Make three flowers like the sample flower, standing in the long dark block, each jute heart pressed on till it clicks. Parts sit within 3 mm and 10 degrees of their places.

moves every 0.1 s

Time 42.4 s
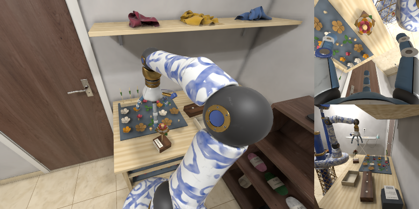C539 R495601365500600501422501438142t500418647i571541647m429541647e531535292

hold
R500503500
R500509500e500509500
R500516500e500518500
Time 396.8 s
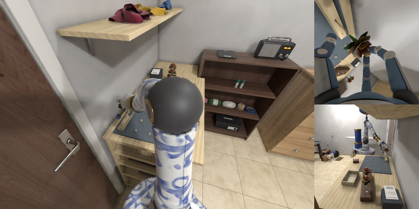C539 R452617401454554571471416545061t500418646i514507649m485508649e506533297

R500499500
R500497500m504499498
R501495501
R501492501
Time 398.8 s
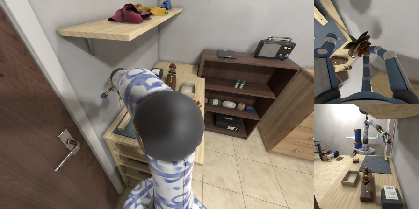C539 R446586404464553577478415548060t500418646i514507649m486507648e503532285

hold
hold
hold
B498499500
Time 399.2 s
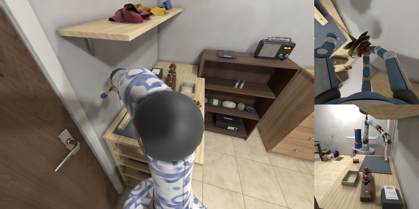C539 R446586404464553577478415548060t500418646i514507649m486507648e503532284

B493495501
B484489503
B476483505
B468478506
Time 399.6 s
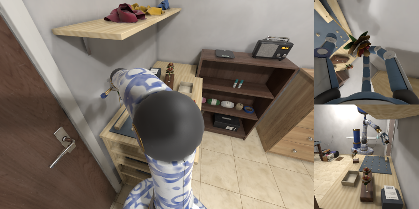C539 R446586404464553577478415548060t500418646i514507649m486507648e501532285

B463475507
B459472508
B458471508
B458471508
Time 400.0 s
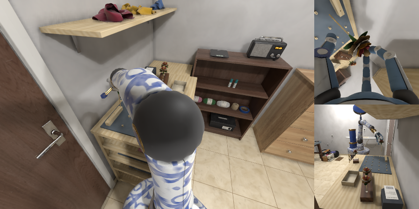C539 R446586404464553577478415548060t500418646i514507649m486507648e500532285

B460472507
B464475507
B469479506
B477484504
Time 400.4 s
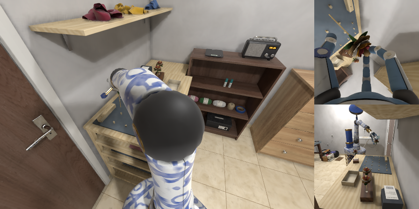C539 R446586404464553577478415548060t500418646i514507649m486507648e503532285

B485490503
hold
hold
hold
